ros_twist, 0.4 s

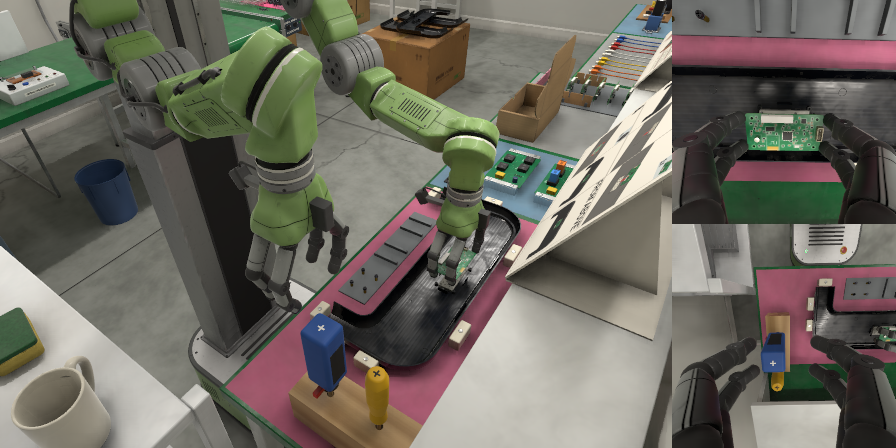R 497 -288 1058, 0 0 -100, -1 100 0, 60, tips 18 -38 147, 18 38 147, -18 38 147, -18 -38 147. L 551 65 834, 0 0 -100, 0 100 0, 85, tips 18 51 147, 18 -51 146, -18 -50 146, -18 51 147. Base. Camera 798 -567 1477, -50 58 -64, 79 61 -7

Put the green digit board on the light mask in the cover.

right_twist: {linear: {x: 0.000, y: 0.000, z: 0.000}, angular: {x: 0.00, y: 0.00, z: 0.00}}
right_gripper: {position: 0.060}
right_thumb: {thumb_x: 0.000, thumb_y: 0.000, thumb_z: 0.000}
right_index: {index_x: 0.000, index_y: 0.000, index_z: 0.000}
right_middle: {middle_x: 0.000, middle_y: 0.000, middle_z: 0.000}
right_ring: {ring_x: 0.000, ring_y: 0.000, ring_z: 0.000}
left_twist: {linear: {x: 0.000, y: 0.001, z: -0.037}, angular: {x: 0.00, y: 0.00, z: 0.03}}
left_gripper: {position: 0.071}
left_thumb: {thumb_x: 0.000, thumb_y: 0.000, thumb_z: 0.000}
left_index: {index_x: 0.000, index_y: 0.000, index_z: 0.000}
left_middle: {middle_x: 0.000, middle_y: 0.000, middle_z: 0.000}
left_ring: {ring_x: 0.000, ring_y: 0.000, ring_z: 0.000}
cmd_vel: {linear: {x: 0.000, y: 0.000}, angular: {z: 0.000}}
